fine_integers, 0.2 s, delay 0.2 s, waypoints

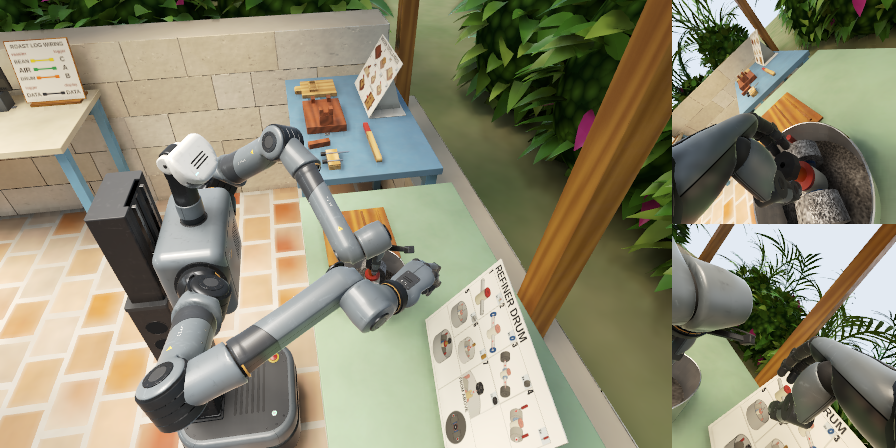R 567 -280 291, 41 29 -87, 71 50 50, 36, tips 17 20 123, 26 73 125, 6 73 125, -13 41 66. L 514 -57 141, -1 1 -100, -12 -99 -1, 48, tips 17 -14 123, 26 -79 125, 6 -79 125, -13 -40 67. Base. Camera 325 -835 1011, 8 73 -67, 99 -13 -2
56737,-28039,29051,13066,25054,6708,3622,1653,2030,12339,2590,7293,12462,560,7309,12471,-1315,4066,6626,51389,-5722,14052,-31277,1878,141,4803,1682,-1448,12347,2645,-7896,12510,560,-7907,12492,-1308,-3999,6653,0,0,0

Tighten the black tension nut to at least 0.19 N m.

56782,-28095,28978,13071,25058,6710,3616,1661,2020,12341,2605,7298,12460,560,7316,12467,-1334,4064,6637,51440,-5787,13938,-31278,1909,176,3641,1682,-1948,12347,2545,-7296,12510,560,-7307,12492,-1328,-3997,6664,3,-7,2
